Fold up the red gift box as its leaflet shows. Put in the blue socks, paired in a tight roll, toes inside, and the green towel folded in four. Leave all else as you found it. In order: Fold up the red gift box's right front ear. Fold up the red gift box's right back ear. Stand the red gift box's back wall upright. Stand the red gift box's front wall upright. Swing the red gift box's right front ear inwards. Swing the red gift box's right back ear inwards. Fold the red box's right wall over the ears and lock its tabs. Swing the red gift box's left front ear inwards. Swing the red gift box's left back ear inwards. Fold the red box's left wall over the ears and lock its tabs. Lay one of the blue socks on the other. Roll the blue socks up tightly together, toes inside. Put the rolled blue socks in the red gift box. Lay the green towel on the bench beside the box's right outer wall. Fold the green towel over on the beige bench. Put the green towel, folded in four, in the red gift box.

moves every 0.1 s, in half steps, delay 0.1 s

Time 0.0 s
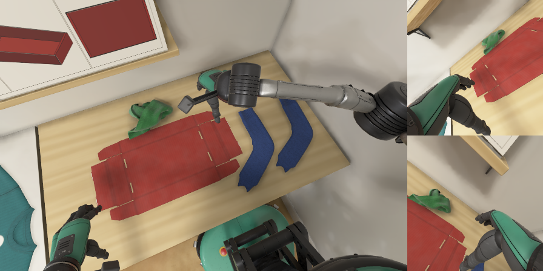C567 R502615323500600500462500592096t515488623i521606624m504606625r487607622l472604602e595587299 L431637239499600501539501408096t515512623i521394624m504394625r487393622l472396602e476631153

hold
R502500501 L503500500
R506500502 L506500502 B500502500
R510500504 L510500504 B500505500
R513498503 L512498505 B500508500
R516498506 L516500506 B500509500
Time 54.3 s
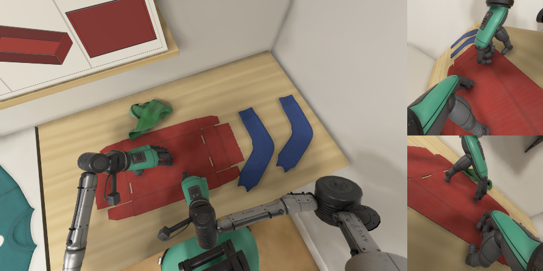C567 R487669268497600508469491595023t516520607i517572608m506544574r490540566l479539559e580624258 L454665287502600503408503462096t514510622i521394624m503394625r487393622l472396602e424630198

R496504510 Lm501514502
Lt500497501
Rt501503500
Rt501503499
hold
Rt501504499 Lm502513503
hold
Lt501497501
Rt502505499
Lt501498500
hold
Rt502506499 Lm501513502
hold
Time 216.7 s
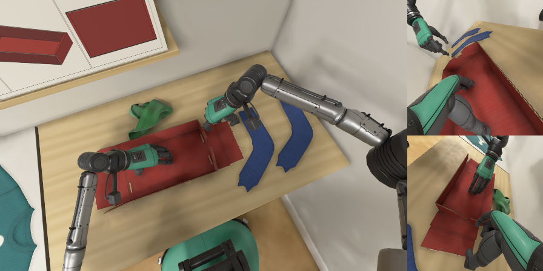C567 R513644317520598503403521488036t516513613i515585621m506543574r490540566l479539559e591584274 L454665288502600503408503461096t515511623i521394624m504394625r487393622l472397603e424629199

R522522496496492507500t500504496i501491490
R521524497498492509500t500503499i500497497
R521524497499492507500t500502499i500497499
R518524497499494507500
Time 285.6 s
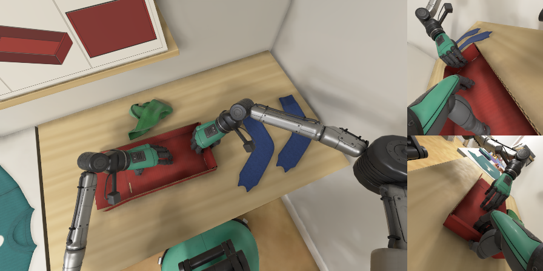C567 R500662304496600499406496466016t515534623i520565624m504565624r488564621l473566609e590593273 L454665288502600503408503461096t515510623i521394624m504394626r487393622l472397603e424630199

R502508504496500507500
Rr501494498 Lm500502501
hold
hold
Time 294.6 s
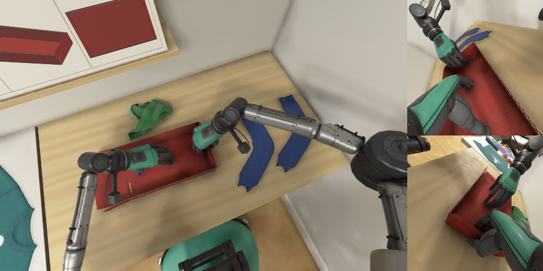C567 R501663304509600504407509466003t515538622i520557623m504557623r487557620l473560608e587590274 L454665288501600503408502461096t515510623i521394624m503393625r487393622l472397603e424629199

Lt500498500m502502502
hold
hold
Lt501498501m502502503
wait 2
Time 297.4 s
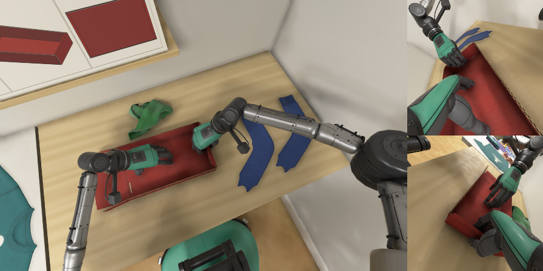C567 R501663304509599505407510466003t515539622i521557623m504558623r487557620l472560608e586590275 L454665288501600503408502461096t515510623i521394624m504393625r487393622l472397603e424629199

Lt501498500
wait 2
Lt502497501
hold
Lm501503501
hold
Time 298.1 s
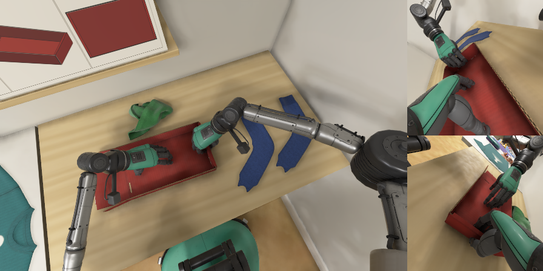C567 R501663304509599505407510466003t515539622i521557623m504558623r487557620l472560608e586590275 L454665288502600503408503461096t515510623i521394624m504393626r487393622l472397603e424629199

hold
hold
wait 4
R500512503496500502500t503523490i499491497m500497499 Lt502497501
R500506503495500506500t501508497i500497499m500499500r500499500
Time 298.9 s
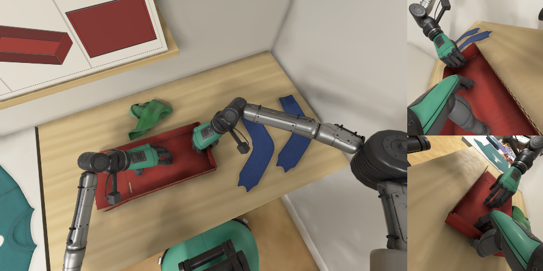C567 R501663304509599505407510466004t515539622i521557623m504558623r487557620l472560608e586590275 L454665288501600503408502461096t515510623i521394624m504394625r487393622l472397603e424629199

R499506504495500509500t500499500i501500500m500501500r500501500
R497504503496502507500t500499500i500501500r500501500l500502500 Lt501498500
Rt500499500i500502500m500502500r500502500l500503500 Lm501502502
R500504503499500502500t500499500i500502500m500503500r500503500l500503500
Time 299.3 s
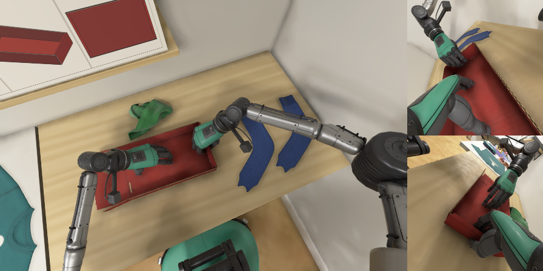C567 R500662304504600502406504466008t515535623i521559623m504559623r487559620l472561608e588591274 L454665288501600503408502461096t516510623i521394624m504394625r487393622l472397603e424629199

Rt500494500i500507501m500506501r500508500l500508500
R499504504t500490501i500508502m500507502r500509501l500508501
Rm500506501l500507501
Ri500504501m500504501r500504501 Lt500498501m500503503
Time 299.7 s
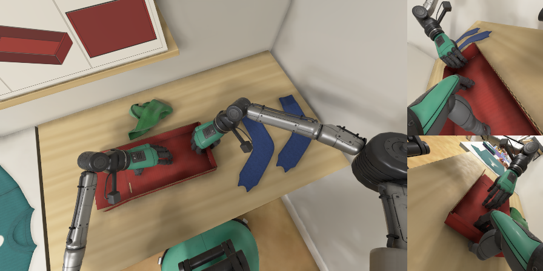C567 R500663304503600502406504466023t515528623i521566625m504566624r487567621l472570609e588591274 L453665288501600503408502461096t516510623i521394624m505393625r487393622l472397603e424629199

Rt500498501
Rm500502501
Ri500501500 Lt500498500m500503502
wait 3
Lt499498501
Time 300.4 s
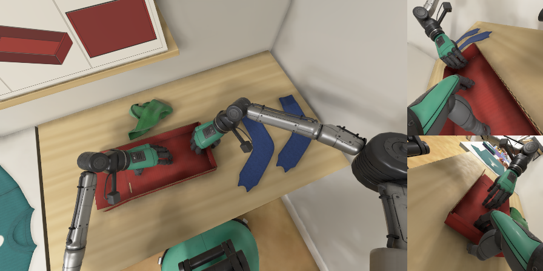C567 R500663304503600502406504466030t515525624i521569625m504569625r487569621l472571609e588591274 L454665288502600503408503461096t516510622i521394624m504393626r487393622l472397603e424629199

Lm500503501
hold
hold
hold
Lm500502502
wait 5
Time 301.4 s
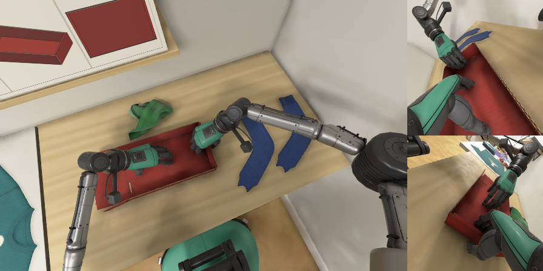C567 R500663304503600502406504466030t515525624i521569625m504569625r487569621l472571609e588591274 L454665288502600503408503461096t515510623i521394624m504394625r487393622l472397603e424629199

hold
Lt499498500
hold
hold
Lt499497501
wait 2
Lm501502503
Lt499497500
Lt499498500
hold
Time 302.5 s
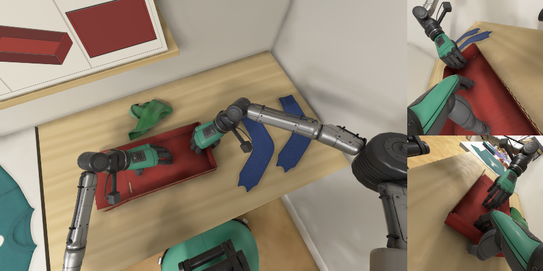C567 R500663304503600502406504466030t515525624i521569625m504569625r487569621l472571609e588591274 L454665288502600503408503461096t516510623i521394624m504393626r487393622l472397603e424629199

Lt499497501
hold
Lm500502501
hold
Lt499497500
Lt499498500
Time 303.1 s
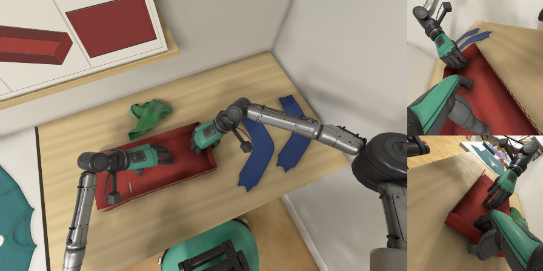C567 R500663304503600502406504466030t515525624i521569625m504569625r487569621l472571609e588591274 L454665288502600503408503461096t516510623i521394624m504394625r487393622l472397603e424630199

Rt500499500i500501500m500501500r500501500l500501500 Lt499497500
R497496503t500493500i500507500m500507500r500507500l500507500 L498526496t499497501
R497488503499500502500t500488500i500512500m500512500r500512500l500512500e503488503 L498512496
R499476504t500484500i500516500m500516500r500516500l500516500 L497494495
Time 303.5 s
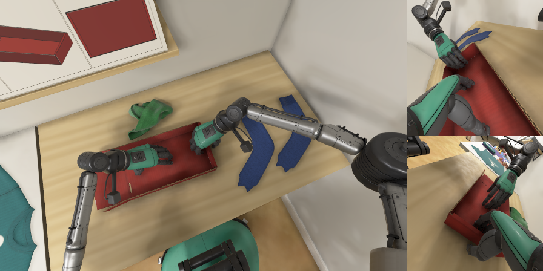C567 R500662304503600502406504466037t515521624i521573625m504573625r487574621l472576610e588591274 L453665288501600503408502461096t515510623i521394624m504393625r487393622l472397603e424629199

R500468503499500502500t500482500i500517500m500517500r500516500l500516498 L497472495495500506500
R497462500499500502500t500486500i500513500m500513500r500514500l500511497 L492444493495498509500t500502500
R497462497499500502500r500508500 L489424491496498507500t500504500m500499499
R491464495499500502500 L482428487496498507500t500504500
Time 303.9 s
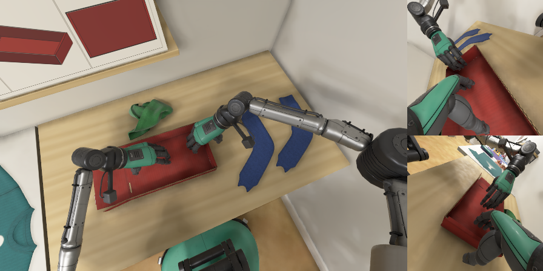C567 R500655305502600501406502466076t515501625i521593625m504593626r487593622l472593608e590588274 L452657286498600500408498460096t515509624i521394624m504395627r487393622l472397603e422628200

R484464494497500503500l500502499 L479448484496498507500
R477472493 L476466479496496507500t501501500m500499499
R473484492 L474478475495494506500
R468494488 L470482468495494506500
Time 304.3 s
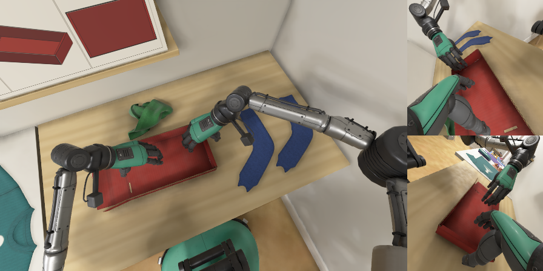C567 R497649304500600500406500465079t515499624i521594625m504594625r487595622l473594608e589587274 L448647283493600497409493458096t515512623i521394624m504394625r487393622l472397603e418625200

R467498487502500501500 L463484463495494506500
R471500488 L459486456496494507500
R475502489e485496505 L456488451496492507500
R485506492 L451488444495494506500
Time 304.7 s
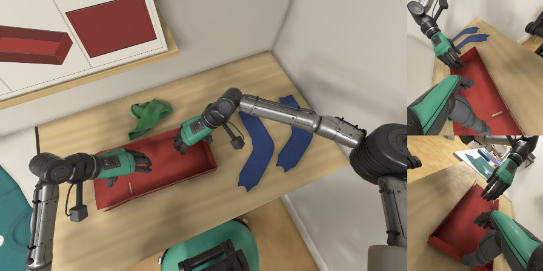C567 R490648301500600500406500465079t515499624i521594625m504594625r487595622l473593608e586587276 L440644275488599495412487454096t515512623i521394624m504393625r487393622l472397603e414624194

R494512498 L445490438495494506500
R500516500 L442494433495494506500
R500518500 L437494429496494507500
R501516498 L434494424496494507500
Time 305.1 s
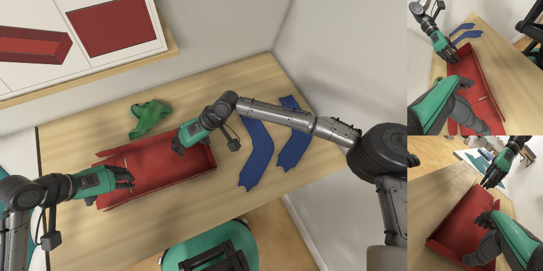C567 R489651301500600500406500465079t515499624i521594625m504594625r487595622l473593608e584587276 L429642261484598491415482451096t515512623i521394624m504393625r487393622l472397603e407623183

R501518498 L429496420495494506500
R501518498 L439500430495494506500e480484429
Rt501502500 L453500448496496505500e486488446
L473502471497498503500
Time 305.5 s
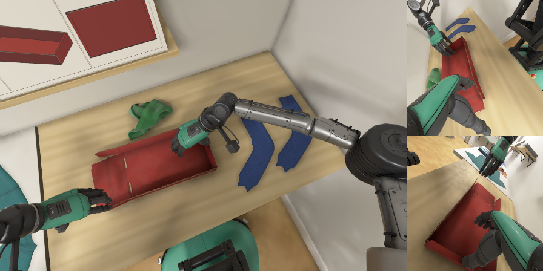C567 R488652300501600501406501466082t514497624i521594625m504594625r487595622l473593608e583587276 L416641246480597489418477448096t515512623i521394624m504393625r487393622l472397603e401620167

Rt502504501
Rt502504501 L498500499
Rt502504501
Rt502505501
R504518498 L500500503
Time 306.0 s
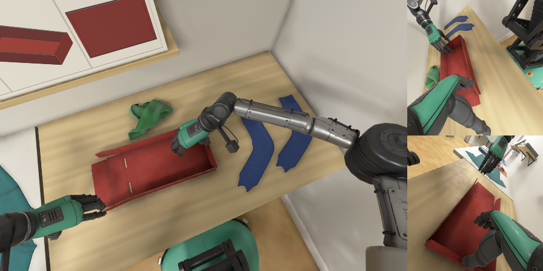C567 R489652301501600501406502466082t515497624i521594625m504594625r487595622l473593608e583587276 L413641243479597488418476448096t515512623i521394624m504393625r487393622l472397603e400619162

R504522498t502506501
R505524497
R505528497
R505530497t502507502
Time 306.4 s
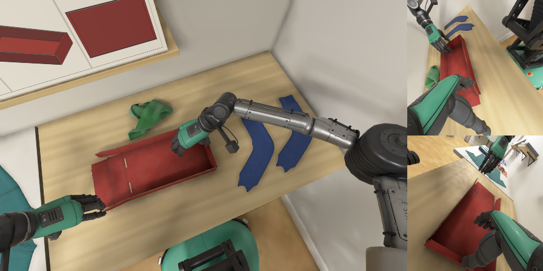C567 R489652301501600502406502466082t514497624i521594625m504594625r487595622l473594608e583587276 L414641243479597488418476448096t515512623i521394624m504393625r487393622l472397603e400619163

hold
Rt503508502
Rt503509502
Rt503510502
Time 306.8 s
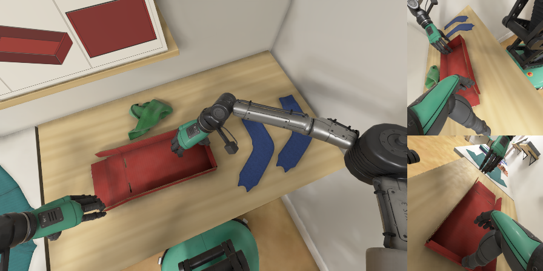C567 R488652300502600503406503466082t514496624i521594625m504594625r487595622l472594607e583587276 L413641243479597488418476448096t515512623i521394624m504393625r487393622l472397603e400619162

hold
Rt503510502
Rt504511501
Lt509495502i500496498m500499500
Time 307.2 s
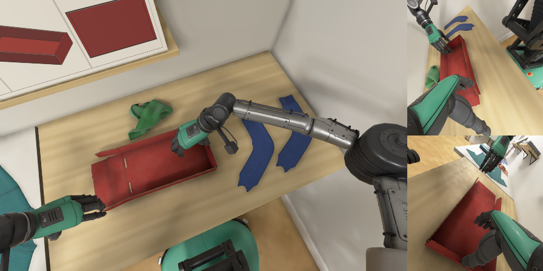C567 R489652300503600503406503466081t514497624i521594625m504594625r487595622l472594607e583587277 L414641243479597488418476448096t515512623i521394624m504393625r487393622l472397603e400619163

Rt504511501 Lt537473501i501488494m500489498r500496499
Lt557443487i504472483m500473493r498485494l497494496
Rt504512501 Lt548418466i505465474m500466486r497477489l492486490
Lt509413453i505472476m500472485r496474484l490485488
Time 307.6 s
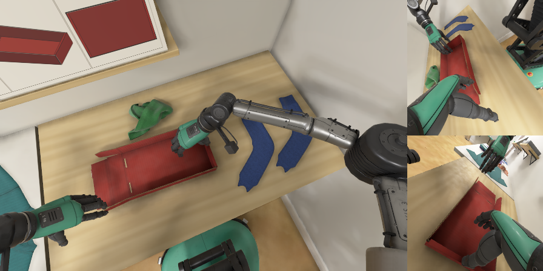C567 R489652301503600503406504466081t515498624i521594625m504594625r487595622l472594607e583587277 L414641243479597488418476448090t553487623i522384620m504380623r487387620l471396602e400619163

Lt482438463i502487487m500484488l491486486
Rt504512502 Lt482471482i501495494m500491492l495490489
Rt504513502 Lt488492497i501500500m500499499l498496495
Lt494503507i502504504m500534518r500514509l499500500
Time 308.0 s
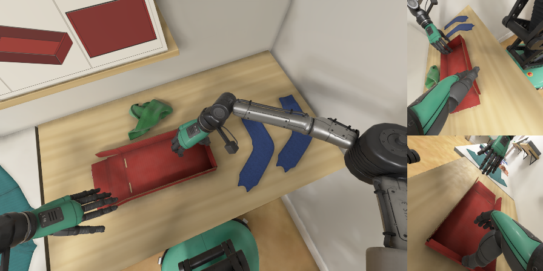C567 R489652301503600503406504466081t515498624i521594625m504594625r487595622l472594607e583587277 L414641243479597488418476448030t562400576i526360601m504351607r483362604l461380589e400619163

Lt490511514i503515512m501589509r503561516l504533518
Lt483518516i502524516m501602464r506595485l513573507
Rt504514502 Lt479516511i502517511m501567442r506580446l516579471
Lt484511505i501509505m500522456l510549453
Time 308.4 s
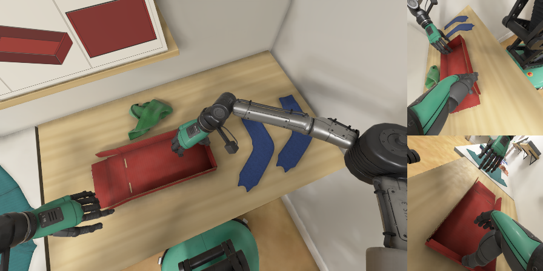C567 R489652301503600503406504466081t515498624i521594625m504594625r487595622l472594607e583587277 L414641243479597488418476448000t549410590i529377616m505439613r487425618l468415605e400619163

Lt492505501i500502500m500502485r501506470l506512462
Lt497502499i500501500m500500493l503498487
Lt499503500i500501500r500499495l501499495
R504518495t504514501 L499504504
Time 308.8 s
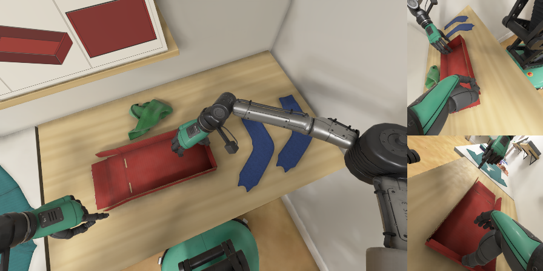C567 R489652301503600503406504466080t515499625i521594625m504594625r487595622l472594607e583587277 L414641243479597488418476448000t533420594i529391623m505460568r490464563l478463557e400619163

R501504496 L499510504i500497498r500499497
R494492495t505513501 L500516503i500496498
R484484491 L502518501
R469488486t502504500 L500520500
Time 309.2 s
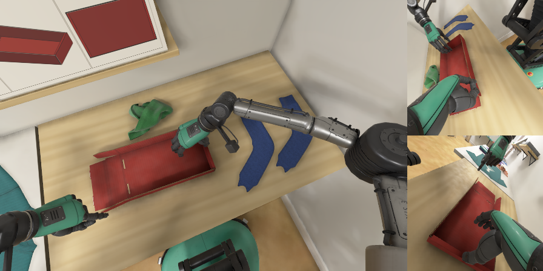C567 R489651300502600501406502465071t517507625i521594625m504594625r487595622l472594607e583587276 L413643243479597487418476448000t533422594i528393624m505460564r490463559l478463555e400619162

R455502485t498494500e468498509 L500520500i501496498
R449522482t496489499 L500522500
R452536485t496489499 L500522503
R468548488 L502522501
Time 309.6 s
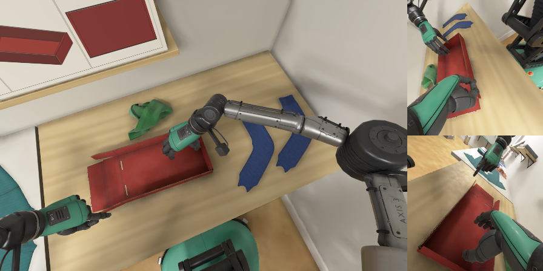C567 R481651297500600500406500465073t517506626i521594625m504594625r487595622l472594607e578587278 L414647244479597487418476448000t533422595i528394624m505460564r490463559l478463555e401620161

R483552493 L502520501
R494548495 L502520501
R497540497 L502520501
R500532500 L501518498
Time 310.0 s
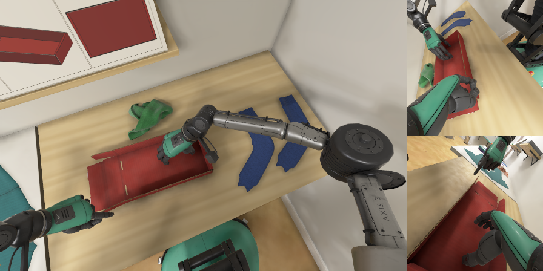C567 R476661296500600500406500465079t515500625i521594625m504594625r487595622l472595607e573592278 L414651244479597487418476448000t533422595i529394624m505460564r490463559l478463555e402621161

R500528500 L500514500
R503530500 L495508506
R504536498m499502501 L487504515
R506538500i499501500m499503501 L482502524
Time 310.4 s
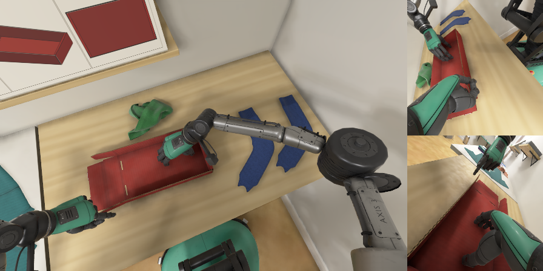C567 R475664296498600500406498466078t515499624i521593625m505592624r487595622l472595607e572595277 L414654244479597488418476448000t533422595i529394624m505460564r490463559l478463555e403621160

R506538500i499502500m499504501 L482502530
L484500534
Ri499503500m499505502 L486500538
Rm498506502 L490502542i500497498
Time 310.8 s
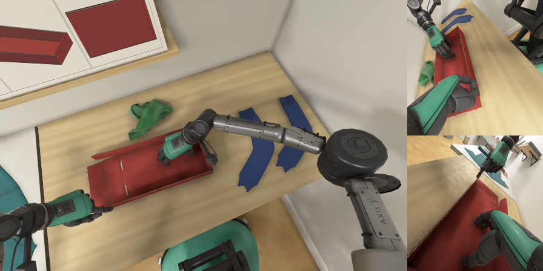C567 R475664295498600500406498466079t515498624i521593625m505592624r487595622l472595607e572595277 L410654248480597488418476448000t533422595i529394624m505460564r490463559l478463555e403622165

Ri499504500 L493502542i500496497
Rt501502500m498507502 L501502541i499495497
L504502541i499495496
Ri500504499m498508501 L511502539i499494496
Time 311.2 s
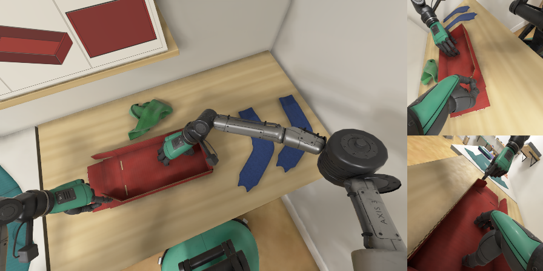C567 R475664295497600500406498465079t515499624i521593626m504592625r487595622l472595607e572595277 L409653256480597487418476448000t533422595i529394624m505460564r490463559l478463555e403622173

Ri500501500 L514502536i499495495
Ri501499500m498509502 L521500534i500495495
Rt501503501i500498500m498510502 L523500531
Ri501497500m498511502 L527502527i501493496
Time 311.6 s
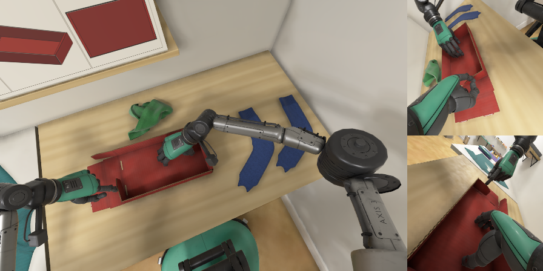C567 R475664295498600501406498465081t515498624i521596625m504592624r487595622l472595607e572595277 L412653262480597487418476448000t533422595i528390619m505460564r490463559l478463555e405622179

Rt501504501 L528502522i500498500
Rm497512502 L531502519i500500501
L532502515
Ri500498500m497513502 L535502509i500502501
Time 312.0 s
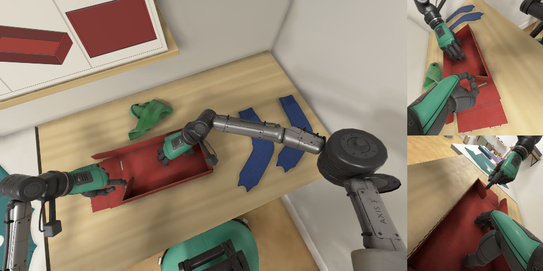C567 R475664295498600501406498465080t515498624i521595625m505592624r487595622l472595607e572595277 L419653266479597488418476447000t533422595i528387618m505460564r490463559l478463555e407623183

Ri500498500 L534502503i501501501
Rt501504500m497514502 L531502498i501501501
L528502495i501501501
Rt501504501i500499501 L526502491i500501501
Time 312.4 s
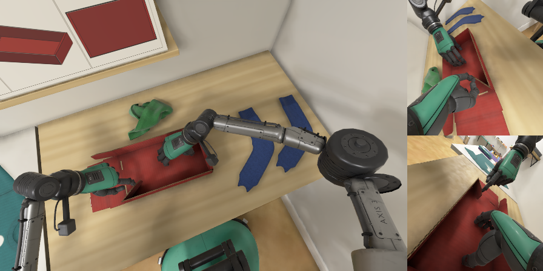C567 R475664295498600501406498465079t515499624i521594625m505592625r487595622l472595607e572595277 L426653266479597488418476447000t533422595i529389620m505460564r490463559l478463555e409625184

Ri500500501m496514502 L522502490i501498500
Ri500501500 L516504490i501498500
Rm496514502 L511504494i500499501
R503540500m496515501 L504504498i500501501
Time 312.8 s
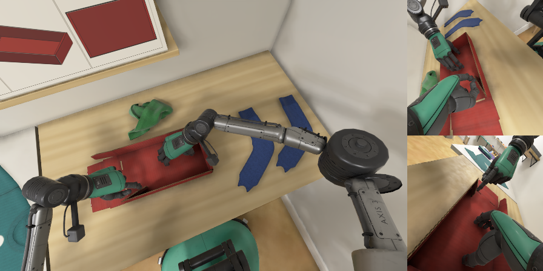C567 R475664296497600501406498465078t515500625i521593626m504593625r487595622l472595607e572595277 L431653264479597488418476447000t533422595i529389620m505460564r490463559l478463555e410626182

L500502503i500502501
Li500501500
Rt501503500m496516501 Li500501500
L496504505
hold
Rm496517500
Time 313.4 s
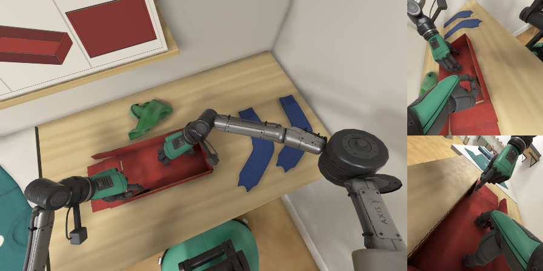C567 R475664296497600501406497465079t515500624i521594625m504593625r487595622l472595607e572595277 L432653263479597488418476447000t533422595i529390621m505460564r490463559l478463555e410626182

hold
Rm495517500
Rm495517500 L493506508
L492506509
Rt501502501 L495506509
L498504506
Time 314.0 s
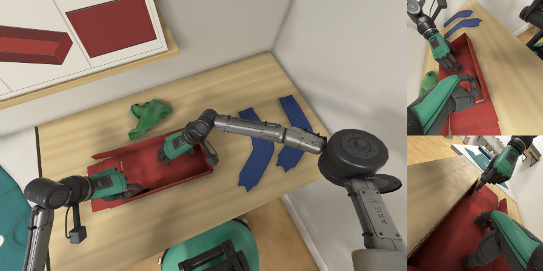C567 R475664296497600501406498465080t515500624i521594625m503595625r487595622l472595607e572595277 L431653263479597488418476447000t533422595i529390621m505460564r490463559l478463555e410626182

Rm497515501
hold
Rm498514501 L493498508498498499500
Rt500502500i500499500m499508501 L487486512497494500500
Rt500506500i500497500m501500500 L476476519500490500500
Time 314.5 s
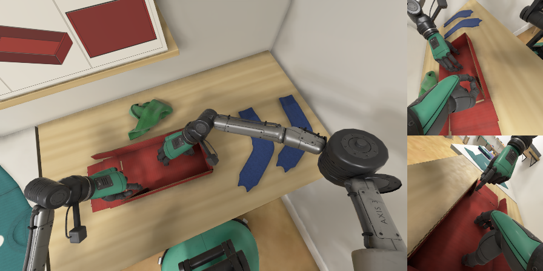C567 R475664296497600501406498466081t516499625i521594625m503597625r487595622l472595607e572595277 L431653263480597487419476447000t533422595i529390621m505460564r490463559l478463555e410626182

Rt500512501i500494501m501496500 L465470525500486500500
Rt500516501i500494501m501495500 L457472528500480500500
Rt499512501i499496501 L453476533501478498500
Rt499509501i499498501m500496501 L450484536501476498500
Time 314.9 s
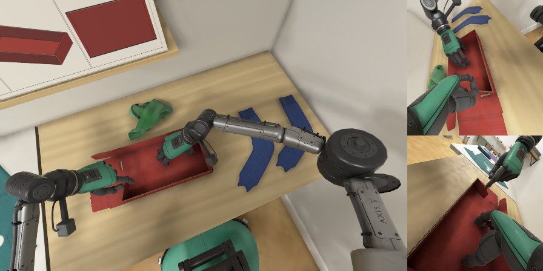C567 R475664296498600501406498466081t516498624i522592625m504596625r487595622l472595607e572595277 L425647267481597486424476439000t533422595i529390621m505460564r490463559l478463555e408624185

Rt499507501i499499500m500497501 L447490536501476498500
Rt499506501 L446496538501478498500
Rt499505501 L444504536500480500500
Ri500501500 L443506538500482500500
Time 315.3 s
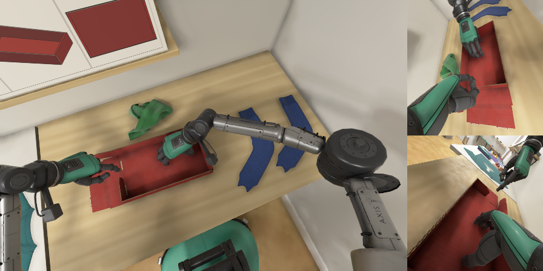C567 R475664296498600500406498466081t516498624i521592625m504595625r487595622l472595607e572595277 L415644273485598484435478427000t533422595i529390621m505460564r490463559l478463555e407621189

Rt499505500m500499500 L443506538500482500500
Rt499504500m500499501 L446506540501482498500
L449508543503482500500
L454512547502482501500
